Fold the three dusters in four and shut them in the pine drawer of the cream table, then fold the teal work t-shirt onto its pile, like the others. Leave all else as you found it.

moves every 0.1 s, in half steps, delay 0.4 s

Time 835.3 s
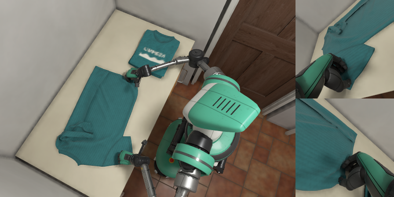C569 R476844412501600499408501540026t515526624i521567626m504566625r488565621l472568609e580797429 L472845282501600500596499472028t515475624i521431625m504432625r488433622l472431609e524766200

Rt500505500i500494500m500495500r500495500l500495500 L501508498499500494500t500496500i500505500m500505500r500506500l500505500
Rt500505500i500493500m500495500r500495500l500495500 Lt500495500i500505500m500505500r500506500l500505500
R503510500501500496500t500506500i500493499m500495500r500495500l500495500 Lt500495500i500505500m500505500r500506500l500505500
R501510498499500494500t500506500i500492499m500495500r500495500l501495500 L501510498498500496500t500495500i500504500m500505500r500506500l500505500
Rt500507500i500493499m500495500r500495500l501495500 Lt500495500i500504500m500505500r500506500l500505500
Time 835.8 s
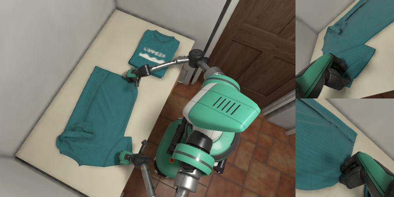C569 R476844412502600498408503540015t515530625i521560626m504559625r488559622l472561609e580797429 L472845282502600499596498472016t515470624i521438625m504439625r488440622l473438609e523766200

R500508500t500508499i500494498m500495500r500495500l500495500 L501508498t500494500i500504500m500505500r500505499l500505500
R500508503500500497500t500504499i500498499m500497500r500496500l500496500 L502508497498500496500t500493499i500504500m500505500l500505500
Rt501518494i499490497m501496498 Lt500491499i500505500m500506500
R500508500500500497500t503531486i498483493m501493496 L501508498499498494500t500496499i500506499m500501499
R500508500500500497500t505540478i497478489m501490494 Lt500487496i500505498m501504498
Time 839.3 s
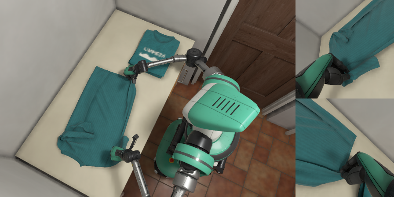C569 R474837413509600497408509537000t514543623i522550625m504549625r488547622l472549609e575795428 L462827285506600498596494472000t516461626i521447626m503451626r488453621l472451609e519766202

hold
hold
hold
hold
hold
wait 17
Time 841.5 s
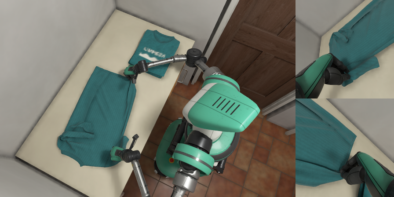C569 R474837413509600497408509537000t514543623i522550625m504549625r488547622l472549609e575795428 L462827285506600498596494473000t516461626i521447626m503451626r488453621l472451609e519766202

hold
hold
hold
hold
hold
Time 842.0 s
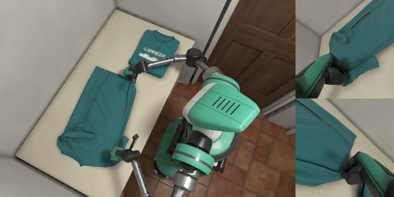C569 R474837413509600497408509537000t514543623i522550625m504549625r488547622l472549609e575795428 L462827285506600498596494473000t516461626i521447626m503451626r488453621l472451609e519766202

hold
hold
hold
hold
hold
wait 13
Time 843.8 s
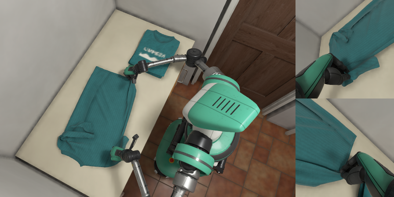C569 R474837413509600497408509537000t514543623i522550625m504549625r488547622l472549609e575795428 L462827285506600498596494473000t516461626i521447626m503451626r488453621l472451609e519766202

hold
hold
hold
hold
hold
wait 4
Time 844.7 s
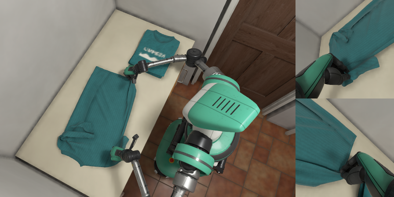C569 R474837413509600497408509537000t514543623i522550625m504549625r488547622l472549609e575795428 L462827285506600498596494473000t516461626i521447626m503451626r488453621l472451609e519766202

hold
hold
hold
hold
hold
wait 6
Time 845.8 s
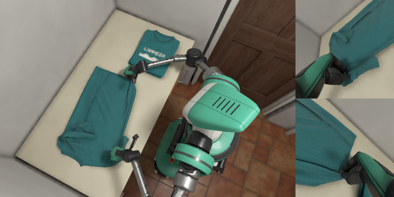C569 R474837413509600497408509537000t514543623i522550625m504549625r488547622l472549609e575795428 L462827285506600498596494472000t516461626i521447626m503451626r488453621l472451609e519766202

hold
R500494500 L493486502
R497488500 L484470505502500501500
R494482501498498499500 L472456511
R492480501 L462448514500502500500
R489480504 L458446516500502500500
R486482505500498500500 L455452516
R486484505 L451462519502502501500
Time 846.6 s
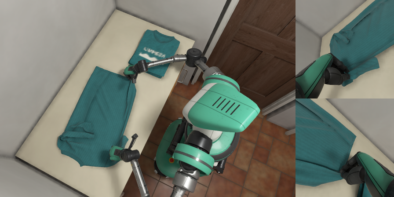C569 R474836413508600497408509537000t514543623i522550625m504549625r488547622l472549609e575794429 L461824286505600498596494473000t516461626i521447626m503451626r488453621l472451609e519766203

R485486504498498499500 L450470520
R482488507 L447478521
R478490506500500497500 L444486521
R477492508500500497500 L440490523499502502500
R474492508500498497500 L438492526e460502540
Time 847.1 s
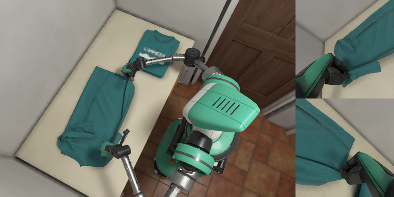C569 R472832414509599496407510536000t514543623i522550625m504549625r488547622l472549609e572792428 L451812289505600499596494471000t516461626i521447626m503451626r488453621l472451609e511769208

R472492511 L438494526e463502542
R470496510498498499500 L438494526
R471496508 L440500523502502501500
R474504508501500498500 L442508521
R473506510501500498500 L443518523500502500500
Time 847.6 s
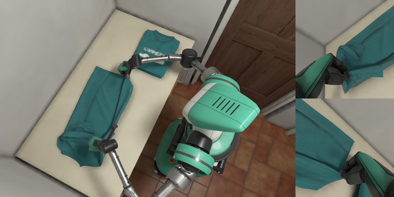C569 R466829416512599495407513534000t514543623i522550625m504549625r488547622l472549609e566791425 L434808296505600499595494470000t516461626i521447626m503451626r488453621l472451609e500771218

R473508510 L443528523
R474512508500498500500 L446538522
R475512506 L449542522500500500500
R475514506500498500500 L453544520500502500500
R475514506 L455544516500502500500
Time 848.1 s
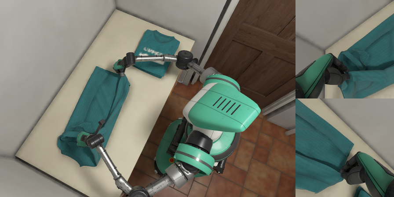C569 R458829418514599495407515533000t514543623i522550625m504549625r488547622l472549609e558788420 L418809302506600499595494468000t516461626i521447626m503451626r488453621l472451609e491774230

R478516506 L458548516e483506542
R481516506 L461550516500502500500e485506544
R481520506500498500500 L465552514500502500500e488518546
R482518504 L468554513e493520547
R488516503502498501500 L476548509500500500500
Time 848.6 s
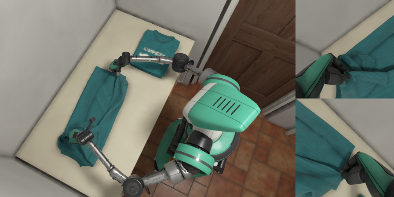C569 R452833420515599494407516532000t514543623i522550625m504549625r488547622l472549609e552787415 L406819307507600498594493467000t516461626i521447626m503451626r488453621l472451609e486778243

R490512503 L484534505
L493518502499502502500
hold
hold
hold
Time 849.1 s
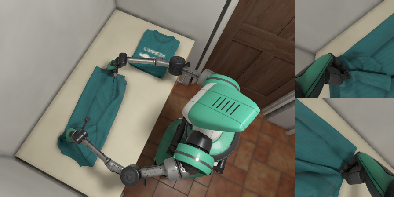C569 R446838421515599494406516530000t514543623i522550625m504549625r488547622l472549609e547787409 L395833311508600498594492466000t516461626i521447626m503451626r488453621l472451609e483781255

R500500500
L500500500
hold
hold
hold
